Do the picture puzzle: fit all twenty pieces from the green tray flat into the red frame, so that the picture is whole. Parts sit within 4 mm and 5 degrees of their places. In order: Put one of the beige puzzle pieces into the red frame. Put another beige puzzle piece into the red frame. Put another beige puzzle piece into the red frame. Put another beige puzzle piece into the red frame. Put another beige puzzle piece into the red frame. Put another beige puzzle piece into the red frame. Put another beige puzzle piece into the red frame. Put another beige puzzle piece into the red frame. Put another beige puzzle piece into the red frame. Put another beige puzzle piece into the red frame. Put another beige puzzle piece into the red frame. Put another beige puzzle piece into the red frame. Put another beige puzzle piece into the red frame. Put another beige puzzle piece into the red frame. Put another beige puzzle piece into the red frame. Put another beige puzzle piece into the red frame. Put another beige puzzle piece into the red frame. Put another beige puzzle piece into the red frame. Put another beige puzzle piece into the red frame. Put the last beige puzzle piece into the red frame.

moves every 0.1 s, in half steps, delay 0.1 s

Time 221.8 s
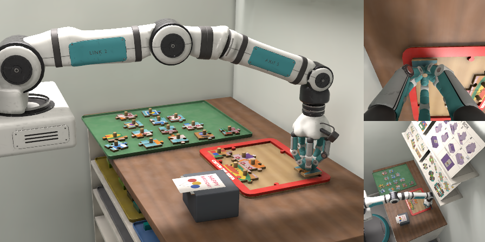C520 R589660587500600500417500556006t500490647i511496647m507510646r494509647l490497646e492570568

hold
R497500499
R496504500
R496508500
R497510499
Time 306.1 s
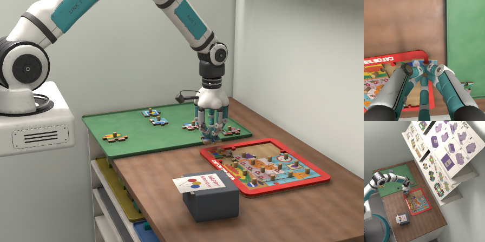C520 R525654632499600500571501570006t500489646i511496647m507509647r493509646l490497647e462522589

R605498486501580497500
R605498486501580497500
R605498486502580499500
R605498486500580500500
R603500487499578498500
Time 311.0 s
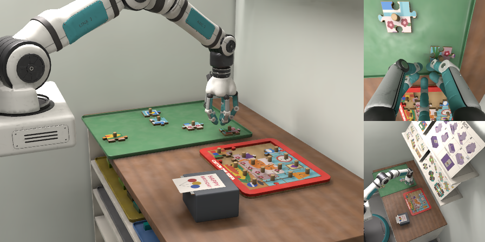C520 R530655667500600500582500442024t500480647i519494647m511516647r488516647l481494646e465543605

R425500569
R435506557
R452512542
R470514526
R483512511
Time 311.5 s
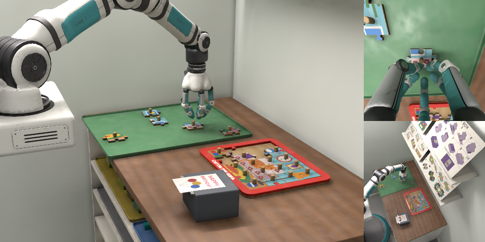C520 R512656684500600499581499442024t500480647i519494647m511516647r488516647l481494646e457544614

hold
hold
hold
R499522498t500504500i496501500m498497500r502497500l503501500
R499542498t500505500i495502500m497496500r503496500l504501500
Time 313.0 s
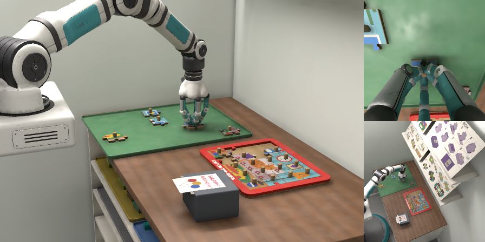C520 R511662686500600500581500441007t500489647i510497647m506509647r493510647l488496646e457548616

R536456451500538500500m485479483
R553470427500548500500m486479483
R564484414500552500500
R565494411500554500500
R565498411500554500500
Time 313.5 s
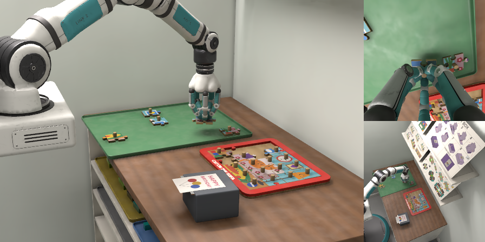C520 R521654672500600500556500417006t500490646i510497647m506509647r493510647l489496646e461540608

R565498411500554500500
R565496411500554500500
R565498411499554498500
R565498411499554498500
R565498411500552500500
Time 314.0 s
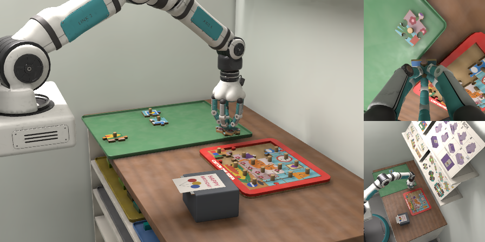C520 R539654649500600500508500400006t500490646i510497647m506509647r493510647l489496646e469538597

R565498411500552500500
R562500413499552498500
R554508424499550498500
R544518440500544500500
R527524464500532500500
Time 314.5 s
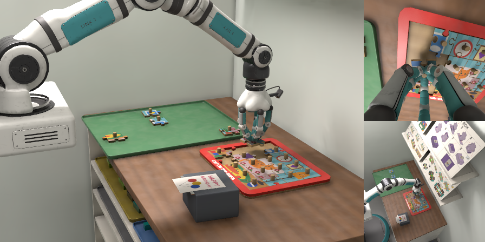C520 R556655626500600500460500408006t500490646i510497647m506509647r493510647l489496646e477541586

R512524483499520498500
R501514493
hold
R499496498500500500500i476508482r514479483l521508485
hold
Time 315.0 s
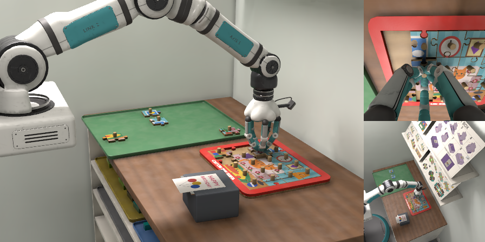C520 R560660621500600500445500416006t500490646i510497647m506509647r493510647l489496646e480545584

hold
R499500498
R499502498
R499506498
R499510498
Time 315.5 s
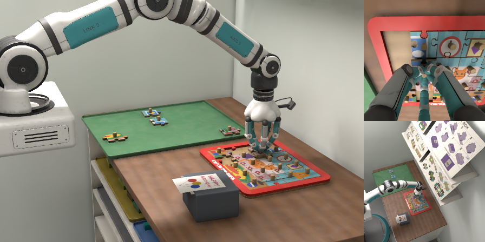C520 R560660622500600500445500416006t500490646i510497647m506509647r493510647l489496646e480545585

R499512498
R498510496
R501506497
R501502497
hold
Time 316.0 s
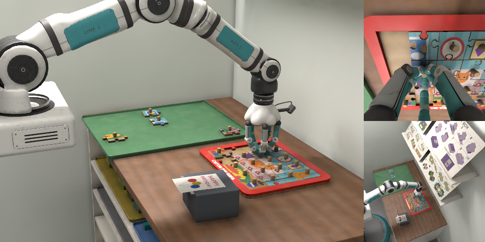C520 R560663622500600500445500416006t500490646i510497647m506509647r493510647l489496646e481547585

hold
Rt500509495i487504492m492489492r508489492l512504493
R499500498t500501500i499500500m500499500r500499500l501500500
Rt500499500i501500500m500501500r500501500l499500500
hold
R498502496500502500500t500499499i500500499m500500499r500500499l500500499
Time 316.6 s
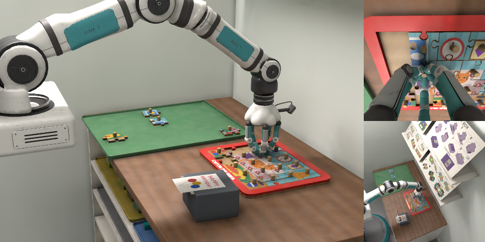C520 R560663622500600500445500416009t500488647i511497648m507510648r492511648l487496647e481547585

Ri501500499m501500499r500500499l499500499
R496498497t500496499i505498499m503504499r497503499l496499499
R499494498t500493500i510497499m505507499r495506499l492497500
R499486498m504506500r496505500
R499478498i505499500m502503500r498503500l496499501
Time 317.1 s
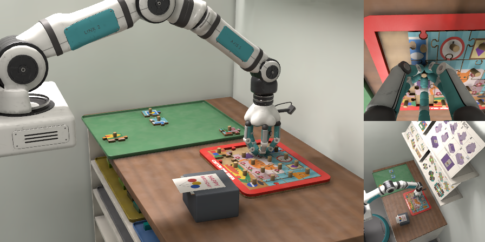C520 R560663621500600499445500417017t500484646i515495646m509513646r490514646l484495645e481547585

R489468501500496500500i501500501l500500501
R472460507500488500500
R445462516500476500500i499500500
R417476526500468500500i499500500
R400488532501462502500
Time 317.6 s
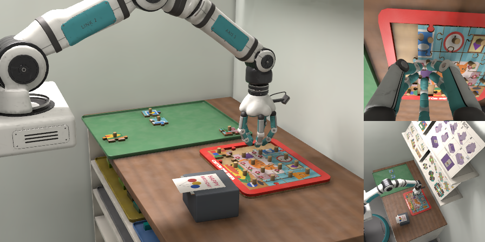C520 R555656623500600500452500412024t500480647i520494647m511516646r488516646l480493647e477538585

R395494532501460502500
R394498530500462500500
R394498530500462500500
R395498532501460502500
R395498532501460502500
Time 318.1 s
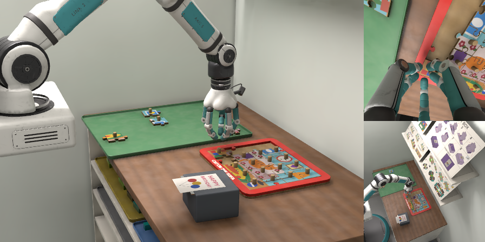C520 R527655632501600500486500401024t500480647i519494647m511516646r488516646l481494647e464524589

R395498532501462502500
R395498532501462502500
R395498532500460500500
R395498532500460500500
R395498532501462502500
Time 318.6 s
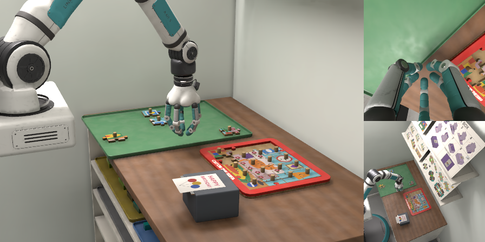C520 R499655642501600500523500403024t500480647i519494647m511516646r488516646l481494647e450516594

R397498531501462502500
R397498531501460502500
R395496532501460502500
R395498532500462500500
R395498532500462500500
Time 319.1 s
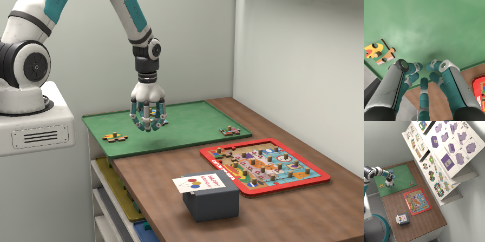C520 R471654651500600500557500418024t500480647i519494647m511516646r488516646l481494647e437511598

R403502530501462502500
R416506524501466502500
R437512518501474502500
R461516511501482502500
R482514504501488502500
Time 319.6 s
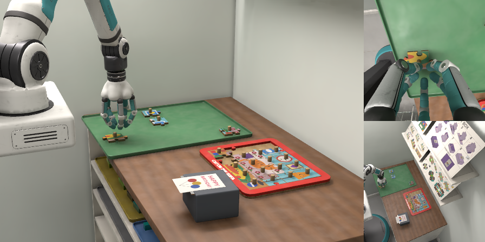C520 R448656659501600500580499439024t500480647i519494647m511516646r488516646l481494647e426510603

hold
R499498498500500500500
hold
hold
hold
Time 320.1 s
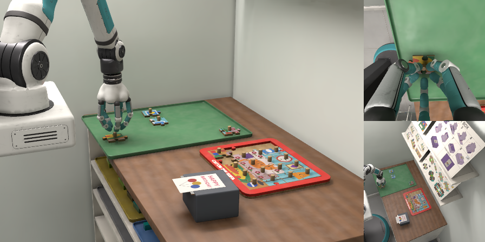C520 R445658659500600500583500444024t500480647i519494647m511516646r488516646l481494647e426511605

R499522498t500503500i496501500m499498501r502498501l504501500
R496542497t500505500i495502500m498497501r502497501l505502500
R496532497t500505500i495502500m498496500r503497500l505502500
Rt500505500i494502500m497495500r504495500l506502500
Rt500505500i494502500m497495500r504495500l506502500
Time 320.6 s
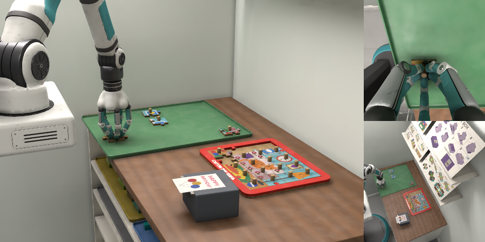C520 R445664660500600500582500443017t500485647i515495647m510513647r490514647l485495647e427515608

Rt500505500i494502500m497495500r503495500l506502500
Rt500505500m496495499r504495499l506502499
R499496498t500504498i493502496m496495496r504495496l507502496
R499492498t500510493i484505489m491487490r509487490l516505489
R501484497500498500500t500516489i477507482m486481483r514480483l523507482
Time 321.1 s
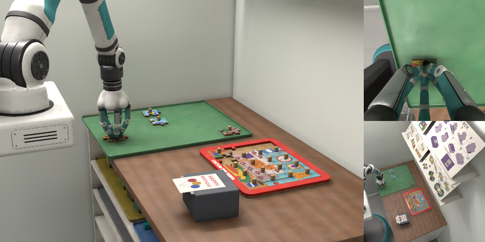C520 R445663660500600500582500443009t500489647i511497648m508510648r493510648l489496648e427515608

R509466491500490500500t500516489i476508482m485480483r515479483l525508482
R523454484500478500500r515480483l524508482
R552458470500466500500
R579472456500456500500
R596486445500450500500
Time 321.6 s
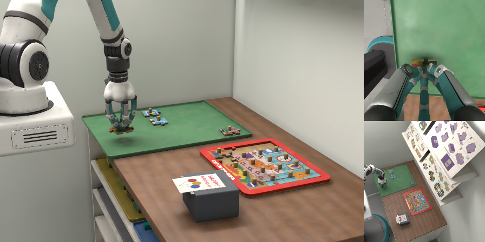C520 R453655655500600500592500460006t500490646i510497647m507509646r493509647l490497647e428510602

R603494442500450500500
R606498440500450500500
R606498440499450498500
R606498440499450498500
R606498440499450498500
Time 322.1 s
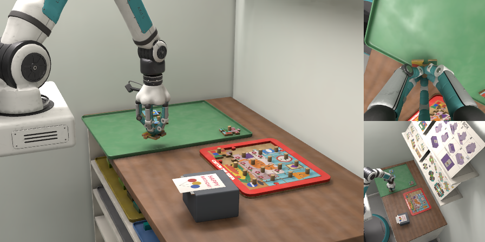C520 R481654640499600500600501506006t500490646i510497647m507509646r493509647l490497647e441509593

R606498440499450498500
R605498441499450498500
R606498440499450498500t500514491m482483484r517481483l522511484
R606498438499450498500
R606498440499450498500i478507484m480485483r520482482l521510484
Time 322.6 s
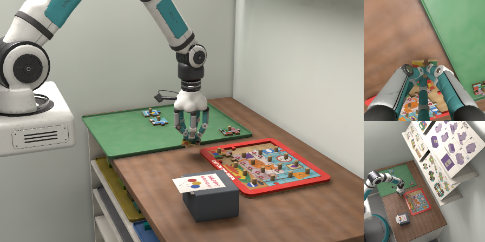C520 R510654624500600500587500550007t500492645i509497646m509507646r490509647l491496646e454514586

R601500443500450500500
R587510450500454500500m480484483
R566518462499460498500m480484483
R538524479499470498500r521482481
R515524490501480497500m480485483l521509484
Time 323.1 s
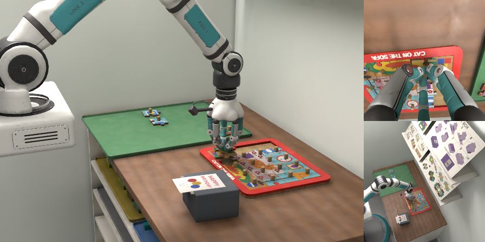C520 R533657612499600500560501580007t500492645i509497646m509508647r490509647l491496646e467522580

R503514496501490497500t500511493i481506486m481488486r520485484l518507487
Rt500509495i484505489m483490489r518488487l515505490
R499498498m483490489
Rl517506489
R498498496m482490489r519486485
R495498494504506496500
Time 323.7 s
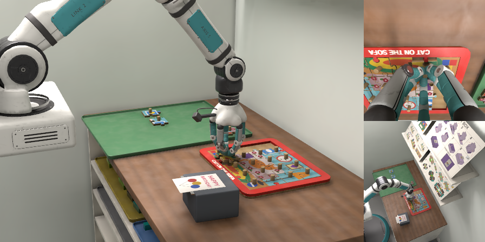C520 R534660611500600500554500584008t500491645i509497646m509509647r490510647l490497646e469524580

R492498493506510490500m482491489
R492498493r519487486
R496500497
R499504498502500499500
R499506498r520487486
